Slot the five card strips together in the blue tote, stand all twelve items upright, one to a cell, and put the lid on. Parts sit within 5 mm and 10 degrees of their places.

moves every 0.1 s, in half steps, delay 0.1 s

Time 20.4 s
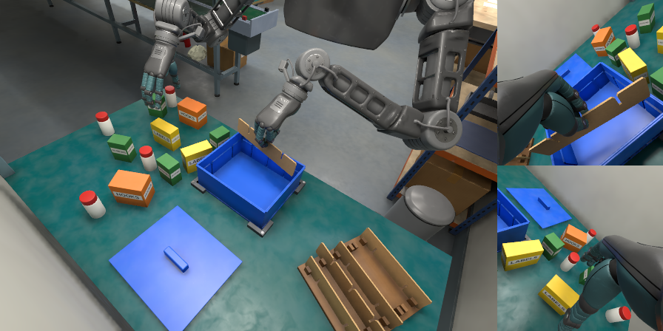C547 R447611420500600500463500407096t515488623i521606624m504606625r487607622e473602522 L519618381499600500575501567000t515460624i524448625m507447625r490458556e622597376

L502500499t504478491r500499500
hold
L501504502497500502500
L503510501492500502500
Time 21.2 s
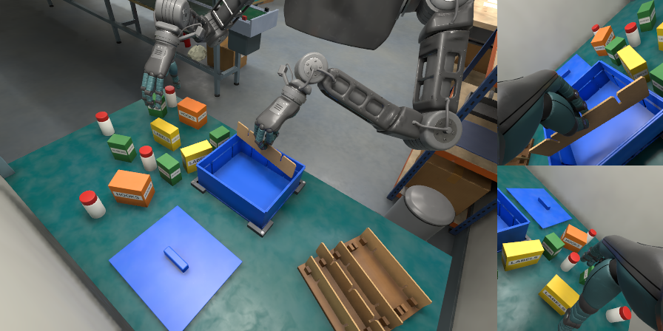C547 R447612420500600500463500407096t515488623i521606624m504606625r487607622e473602522 L519622381498600496574504567000t516460624i524447625m507447625r490457556e624598377

L500516500500486500500
L500514500500486500500
L500512500500486500500
L500512500500486500500
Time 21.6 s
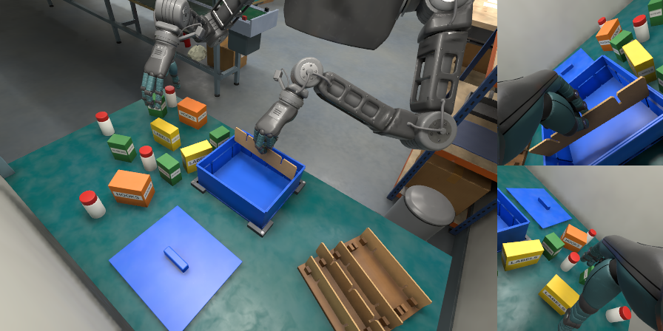C547 R447612420500600500463500407096t515488623i521606624m504606625r487607622e473602522 L520625381498600495567505574000t516460624i524447625m507447625r490457556e623600379

L500512500500490500500
L500510500500494500500
L500510500
L500510500
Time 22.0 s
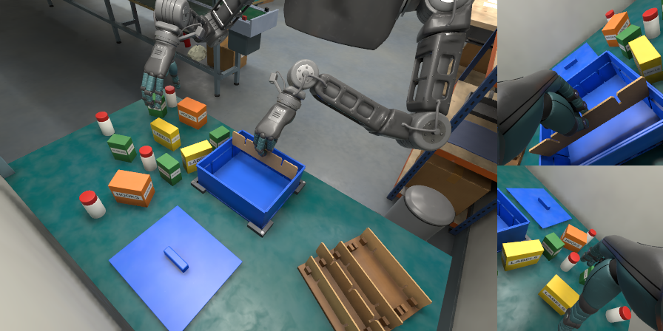C547 R447612420500600500463500407096t515488623i521606624m504606625r487607622e473602522 L520627381499600495562504578000t516460624i524447625m507447625r490457556e622602381

L500516500
L500524500
L500534500
L500542500e509504504
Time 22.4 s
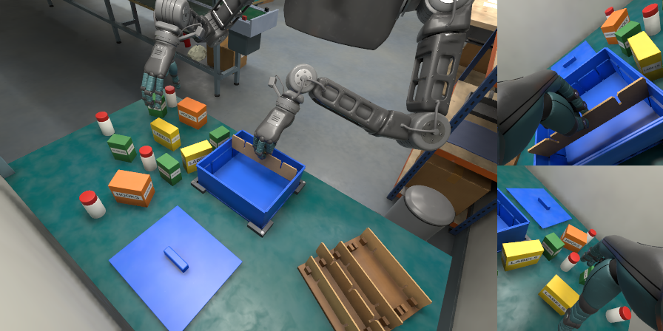C547 R447611420500600500463500407096t515488623i521606624m504606625r487607622e473602522 L519631381498600495562505578000t516460624i524448625m507448624r490457556e623602382

L503550501t502478491e510504506
L504558502e512508509
L504554502
L503534501
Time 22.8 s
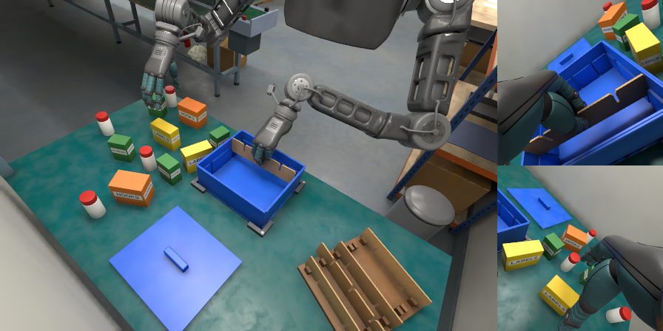C547 R447612420500600500463500407096t515488623i521606624m504606625r487607622e473602522 L519639381499600495562505578000t515460624i524448625m507448624r490457556e624603383

L503522501
L503514501
L503508501
hold
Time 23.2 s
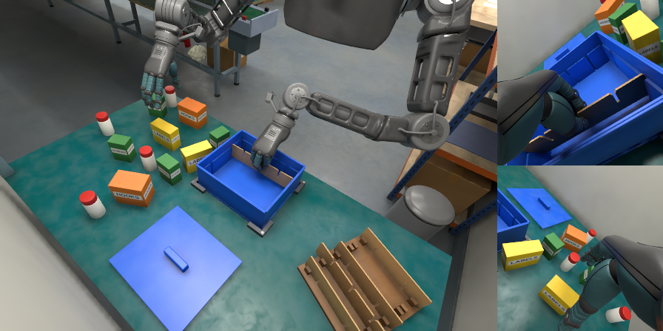C547 R447611420500600500463500407096t515488623i521606624m504606625r487607622e473602522 L519643381499600495562505578000t515460624i524448625m507448624r490457556e625604384

hold
L503500501t502481493i497509497m499509496
L503498501t501492497i499504498m499504498
Lt500501500i500499500m500499500
L503498501t500503500i500497500m500497500
L510494494t500504500i500495500m500495500
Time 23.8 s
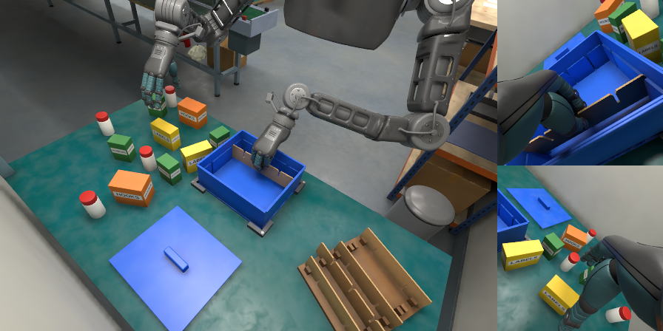C547 R447612420500600500463500407096t515488623i521606624m504606625r487607622e473602522 L519643381499600495562504578000t515462625i525447625m506446625r490457556e625604384

L517490485503500501500t500506500i500493500m500493500r500501504
L525486479504500500500i500494500r500503506
L528486477503500498500t500503500r500503507
L525486479503500498500r500501505
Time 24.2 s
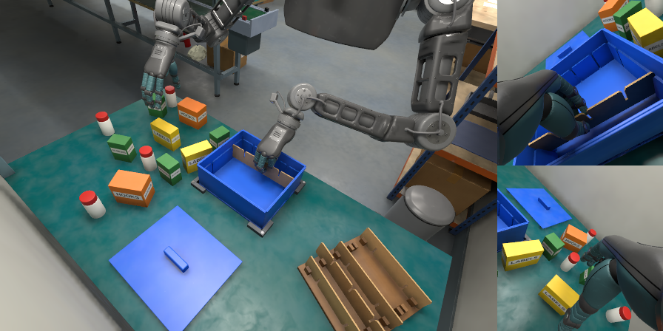C547 R447612420500600500463500407096t515488623i521606624m504606625r487607622e473602522 L524640378499600497562503578013t515467625i524439625m507439625r490459560e630602382

L519488482504500500500r500500504
L512494488
Lr500500502
hold
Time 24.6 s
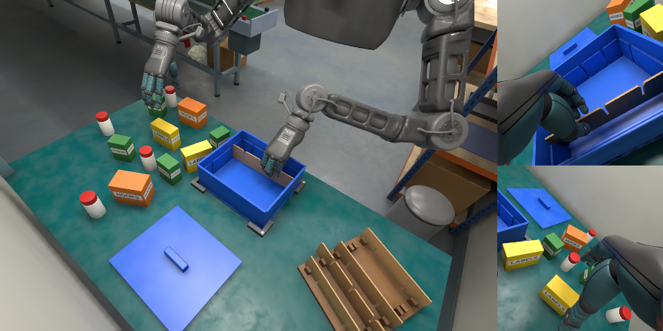C547 R447612420500600500463500407096t515488623i521606624m504606625r487607622e473602522 L528638375499600499562501578014t515468624i524439625m507439625r490460565e633601381

Lt500494500i499504500m500504500
hold
Li500505500m500505500
Lt500495500i500505500m500505500
